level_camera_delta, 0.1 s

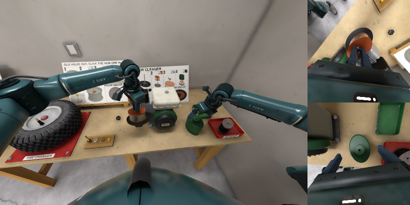R 262 448 397, -10 95 28, 94 -1 35, 110. L -89 372 366, 0 100 1, -65 -1 76, 13. Base. Head -5 42. Camera 592, 0 67 74, 100 0 0

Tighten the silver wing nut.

R499512505 L500500501500500500529 B500500500
